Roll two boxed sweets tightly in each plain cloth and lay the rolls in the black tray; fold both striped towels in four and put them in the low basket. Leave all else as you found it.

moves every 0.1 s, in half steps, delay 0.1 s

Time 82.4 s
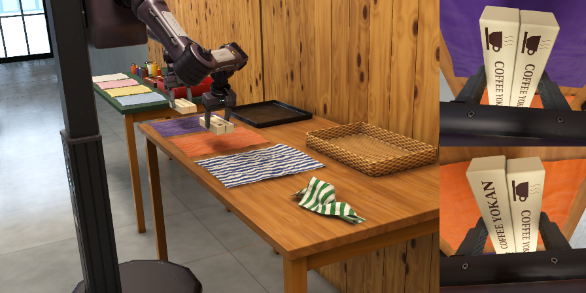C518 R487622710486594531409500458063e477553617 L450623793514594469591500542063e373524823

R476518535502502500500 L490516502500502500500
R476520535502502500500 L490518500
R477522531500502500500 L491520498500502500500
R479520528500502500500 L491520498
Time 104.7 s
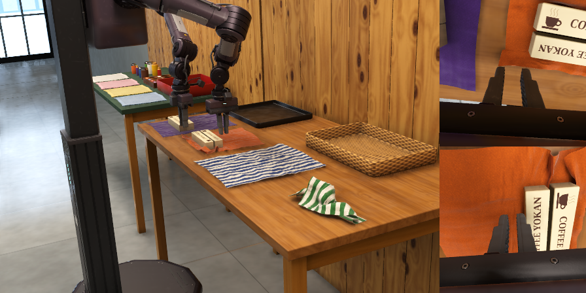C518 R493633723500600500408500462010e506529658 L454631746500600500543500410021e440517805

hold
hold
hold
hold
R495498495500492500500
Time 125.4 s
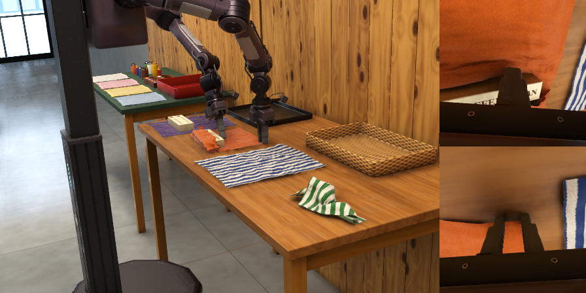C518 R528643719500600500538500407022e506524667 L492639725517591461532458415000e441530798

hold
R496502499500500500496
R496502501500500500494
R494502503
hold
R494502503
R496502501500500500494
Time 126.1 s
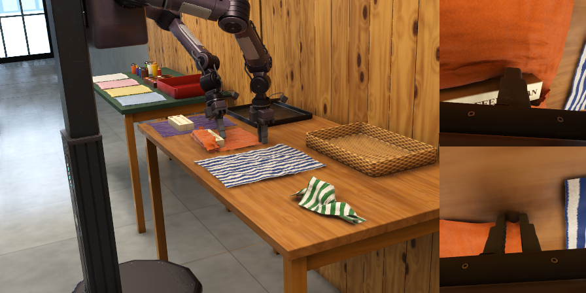C518 R528643719500600500538500407017e506524668 L492639725517591461532458415000e441530798

R496502503
R496502501500500500497
R496502501
R496502501500500500497
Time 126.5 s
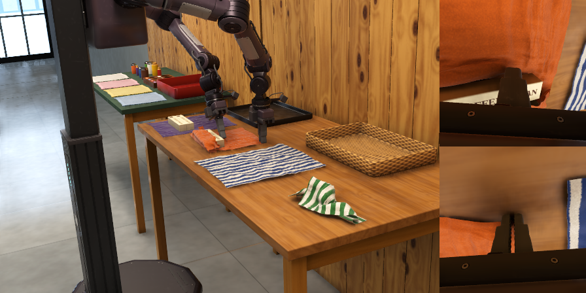C518 R528643720500600500538500408004e506524668 L492639725517591461532458415000e441530798

hold
hold
hold
hold
R496502499500500500504
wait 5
R496498501
R496492503 L498498498
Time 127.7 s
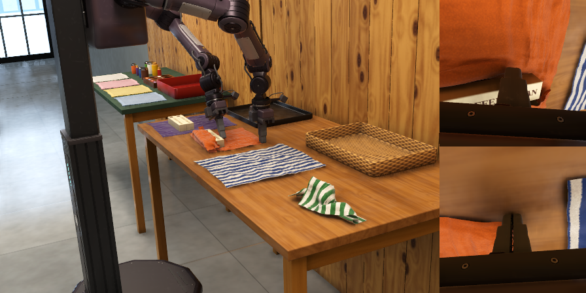C518 R528643720500600500538500407002e506524668 L492639725517591461532458415000e441530798

R501490504 L496498499
R501490504
R501492504
R503496504
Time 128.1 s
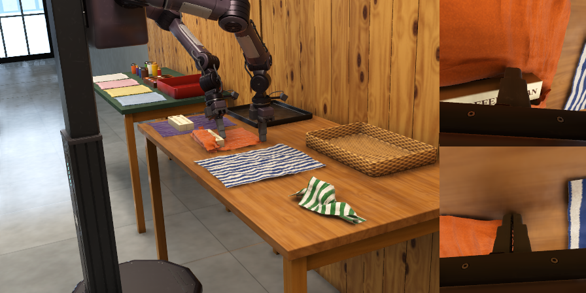C518 R528642721499600500538500407002e506523669 L492639725517591461532458415000e441530798

R507498505
R509498506
R510498508
R510498508
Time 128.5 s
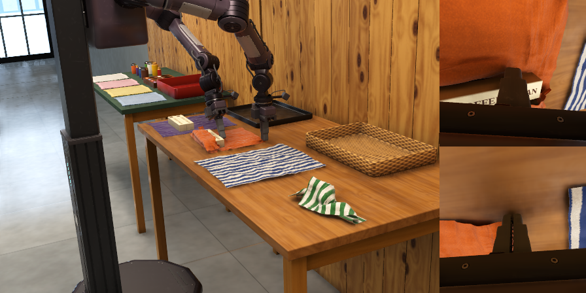C518 R530642723499600500538500407002e506523671 L492639725517591461532458415000e441530798

R509498506
R509498506
R507498507
R507498505
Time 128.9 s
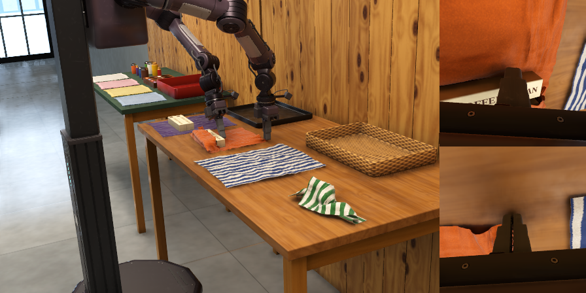C518 R532642724499600500538500407002e504524674 L492639725517591461532458415000e441530798

hold
R498498500
hold
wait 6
L502488510504498501507
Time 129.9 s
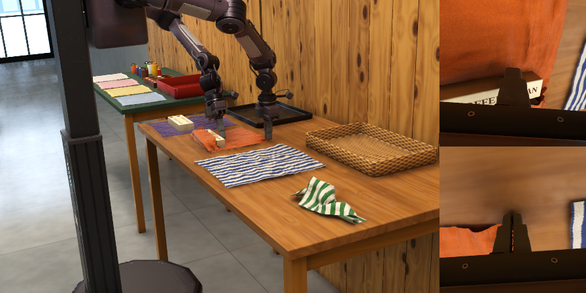C518 R534642725499600500538500407002e504524675 L492639725517591461532458415000e441530798

L506476521507496505510
L512472530509496506500e516470499
L514478534511498506512
R497498496 L517488538515500505500
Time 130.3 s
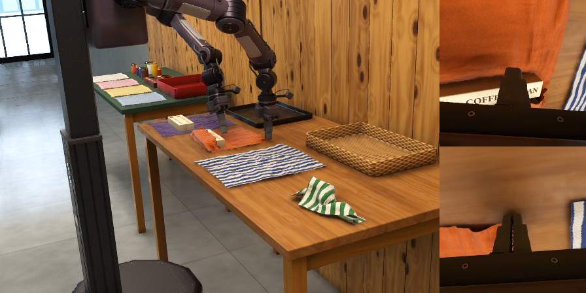C518 R534641725499600500538500407002e504524675 L494634730514593467535464414000e442526799

R497498496 L518496543518500507509
L520498551520500509500
L521500559520500509500
L525500560522500508500
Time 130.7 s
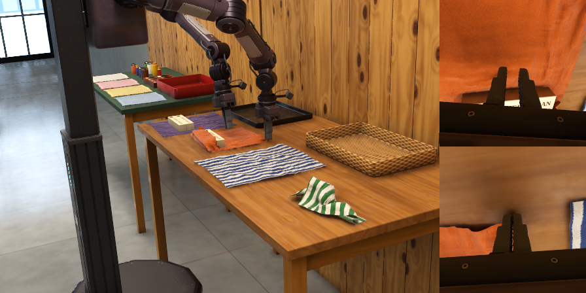C518 R534642725499600500538500407002e504524675 L498634741509597479537478410015e446522796

L526500562522500510505
L525500560520500509500
L525502560518500507500
L524502555513500504500
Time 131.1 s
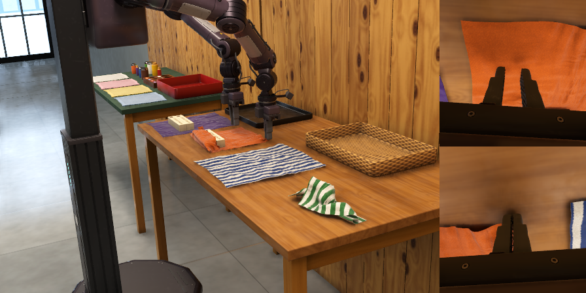C518 R534642725499600500538500407002e504524675 L503634753503600493538492408020e451519790

L525502548509500502500
L524510544
L523516538502500500503
L520520531
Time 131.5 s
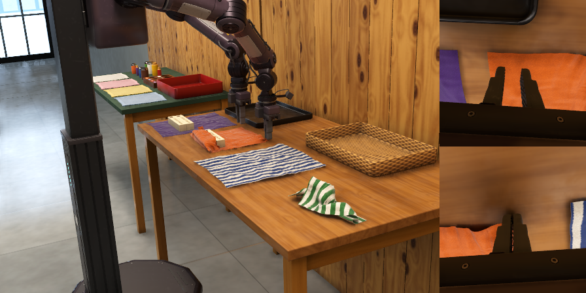C518 R534642725500600500538500407002e504524675 L510636765500600500538500407020e454520785

L516520521
L506518511
L498514502
L496512499
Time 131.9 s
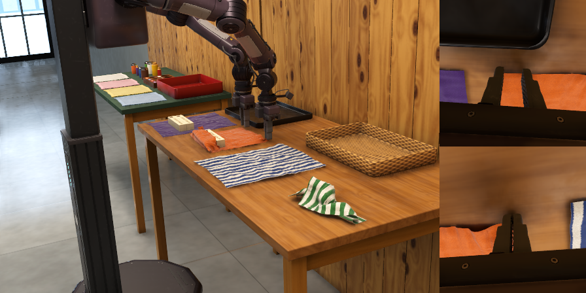C518 R534642725499600500538500407002e504524675 L514640769500600500538500408023e454524780

L498508500
L496508501
L496506501
L496502499
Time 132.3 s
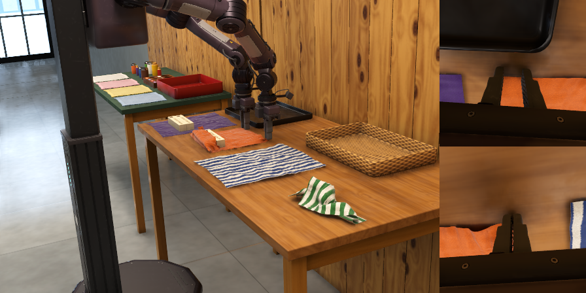C518 R534642725500600500538500407002e504524675 L514643769500600500538500407023e454527778

L494500499500500500497
hold
hold
L496500499500500500496
L496500499500500500490
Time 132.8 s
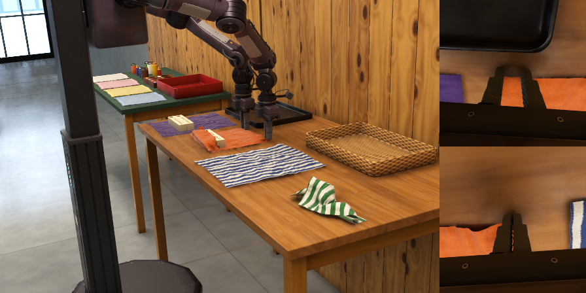C518 R534642725499600500538500407002e504524675 L514643769500600500538500407019e454527778

L496500501500500500503
hold
hold
hold
hold
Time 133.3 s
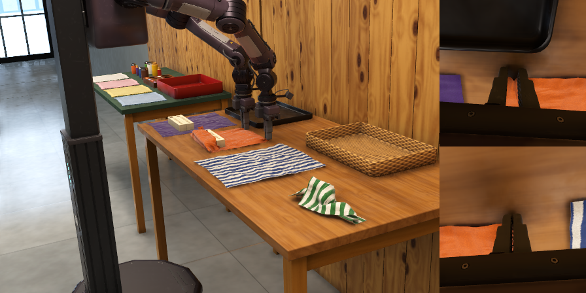C518 R534642725499600500538500407002e504524675 L514643769500600500538500407013e454527777

hold
hold
L496500499500500500497
L495500497
L495500497
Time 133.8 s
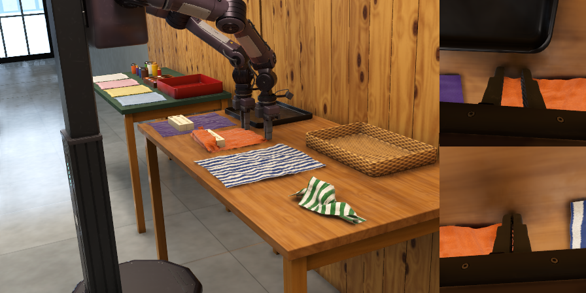C518 R534642725499600500538500407002e504524675 L514643769500600500538500407022e454527777

L497500496
L495500497500500500497
hold
L496500499500500500497
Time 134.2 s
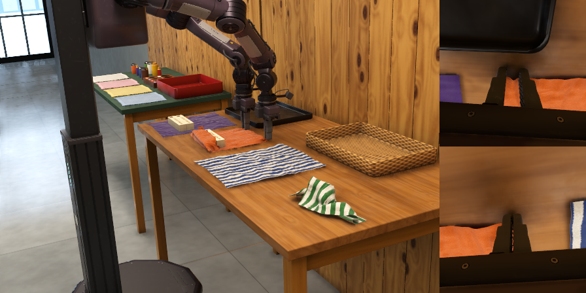C518 R534642725499600500538500407002e504524675 L514643769500600500538500407016e455527777

hold
L494500499500500500497
hold
L494500501500500500497
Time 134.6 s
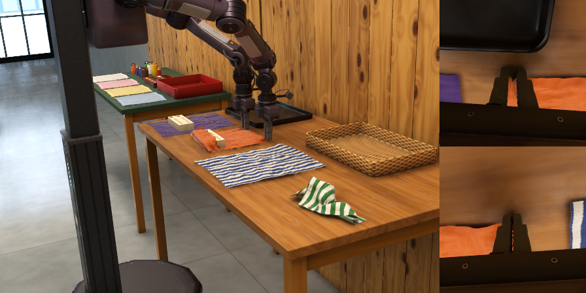C518 R534642725499600500538500407002e504524675 L514643769500600500538500407010e455527776

hold
L496500501500500500497
hold
L494500501502500500506
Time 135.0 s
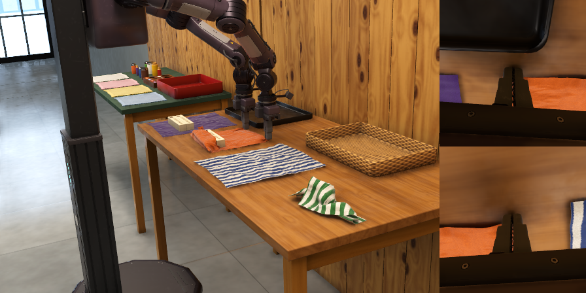C518 R534642725499600500538500407002e504524675 L514643768500600500537500407002e455527776

hold
L494500501500498500497
hold
hold
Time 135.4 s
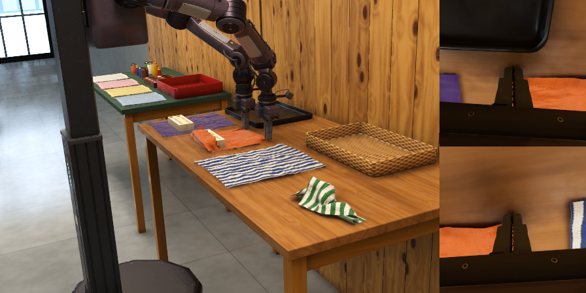C518 R534642725499600500538500407002e504524675 L514643768500600500538500408004e455527776

L496500501500500498497
hold
hold
hold
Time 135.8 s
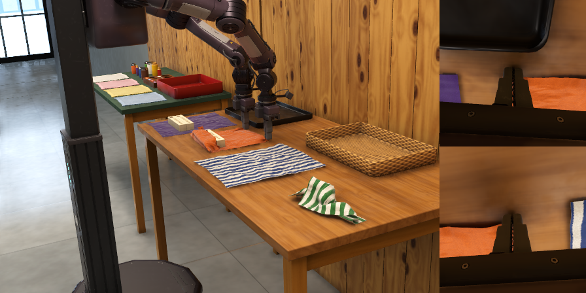C518 R534642725499600500538500407002e504524675 L514643768500600500538499408002e454527777

L494500501502500500507
hold
hold
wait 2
R493482497500500498500 L492484499
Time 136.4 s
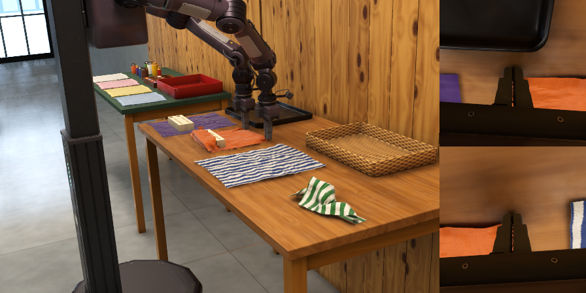C518 R534642725499600500538500407002e504524675 L514643768500600500538500408002e454527777

R487466494502500498500 L487466498
R482458493502500498500 L485452497500500498500
R480454491502500498500e518466476 L483448495502500498500
R478452492500500498500 L483446495502500498500
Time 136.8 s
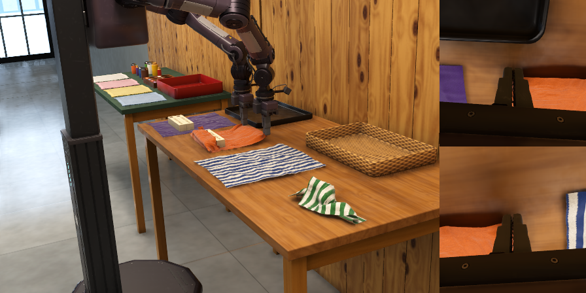C518 R532636724501600501538500408002e507520670 L512637768501600500538500408002e454522784

R476452490499500496500 L480448493502500498500
R474452489501500496500 L478448492501500496500
R471452487503500495500 L474452491501500496500
R467450486503500493500 L469452487503500493500
